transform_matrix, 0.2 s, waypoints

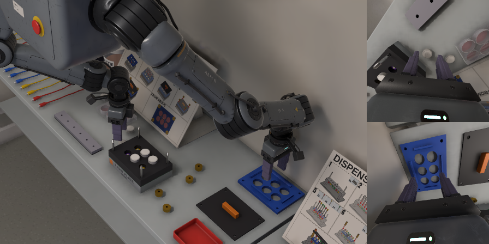R 490 -329 84, 1 0 -100, -100 -2 -1, 58. L 230 117 62, 0 0 -100, 77 64 0, 45. Base. Camera -608 -1149 1381, 51 58 -64, 77 -63 4
right matrix: 0.017 -1.000 0.005 0.490 -1.000 -0.017 -0.003 -0.329 0.003 -0.005 -1.000 0.084; gripper: 0.058
left matrix: -0.643 0.766 0.005 0.230 0.766 0.643 0.001 0.117 -0.002 0.004 -1.000 0.062; gripper: 0.045
base: 0.000 0.000 0.000

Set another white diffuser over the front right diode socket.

right matrix: 0.017 -1.000 0.005 0.490 -1.000 -0.017 -0.002 -0.329 0.002 -0.005 -1.000 0.084
left matrix: -0.644 0.765 0.007 0.230 0.765 0.644 0.002 0.117 -0.003 0.007 -1.000 0.046
